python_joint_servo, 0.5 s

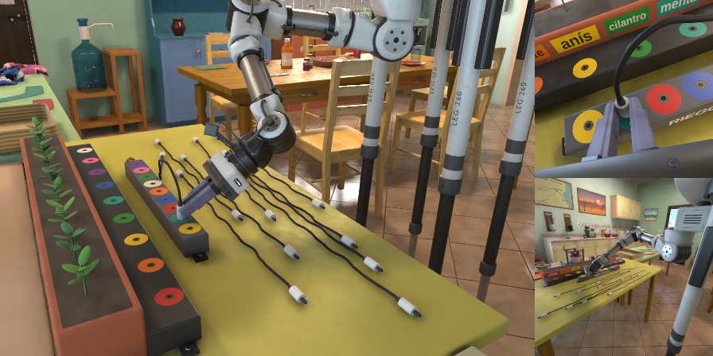R joints 26 101 -122 109 31 -71 118, 838 131 60, 81 -13 -58, -16 -99 0, 13. Torso joints 673. Base. Camera 1079 862 434, -46 -80 -38, -87 49 1
arm.servo_j([0.452, 1.768, -2.127, 1.908, 0.546, -1.231, 2.061])
arm.gripper.move(0.013)
torso.move(0.673)
base.move(0.000, 0.000, 0.000)

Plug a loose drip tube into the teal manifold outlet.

arm.servo_j([0.465, 1.795, -2.106, 1.918, 0.609, -1.204, 2.029])
arm.gripper.move(0.000)
